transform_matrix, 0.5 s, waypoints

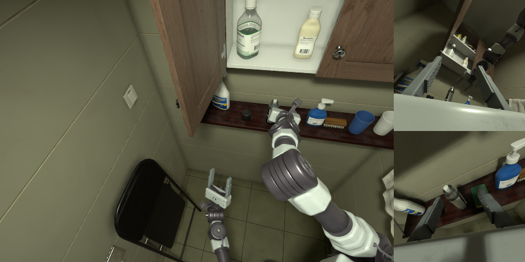R 513 -561 1256, 38 -78 -49, -92 -35 -15, 76. L 559 -168 1170, 20 -47 86, -98 -9 18, 76. Camera 292 116 2020, 47 -37 -80, -74 -66 -13
right matrix: 0.055 -0.925 0.376 0.513 -0.512 -0.350 -0.785 -0.561 0.857 -0.149 -0.493 1.256; gripper: 0.076
left matrix: 0.008 -0.981 0.196 0.559 0.881 -0.086 -0.465 -0.168 0.473 0.176 0.863 1.170; gripper: 0.076

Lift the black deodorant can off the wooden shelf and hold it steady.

right matrix: 0.231 -0.788 0.571 0.529 -0.299 -0.615 -0.729 -0.548 0.926 -0.003 -0.378 1.209
left matrix: 0.008 -0.981 0.196 0.559 0.881 -0.086 -0.466 -0.168 0.473 0.177 0.863 1.170
